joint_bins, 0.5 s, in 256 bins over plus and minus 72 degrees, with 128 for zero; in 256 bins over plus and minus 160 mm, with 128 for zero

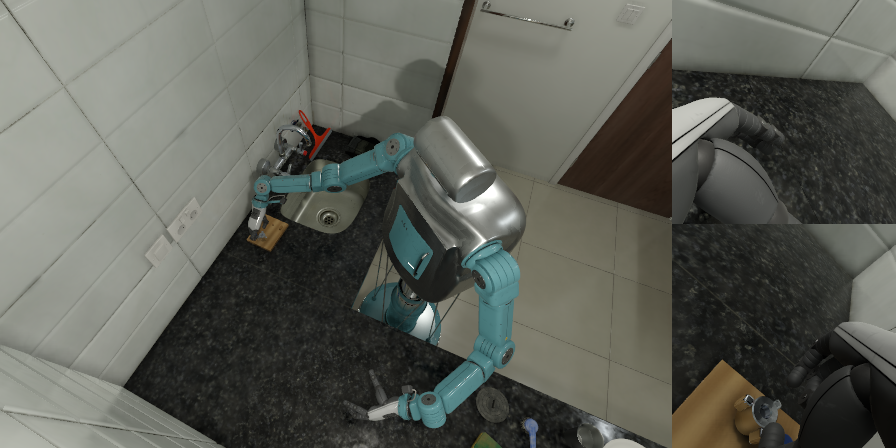R joints 39 26 8 45 49 -71 -69, 540 -418 61, 0 0 -100, 78 62 0, 23, tips 16 20 106, 16 74 108, 6 44 74. L joints -5 27 17 101 74 -59 37, 443 308 162, 23 -89 -39, -88 -36 31, 96, tips 15 12 123, 21 -106 124, 4 -106 125. Torso joints 449. Base. Camera 586 450 1368, -23 -50 -84, -91 41 0

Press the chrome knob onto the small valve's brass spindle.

134 127 128 106 130 139 115 62 128 128 128 128 128 128 128 128 128 128 128 128 128 128 128 128 255 128 128 128 128 128 128 128 128 128 128 128 128 128
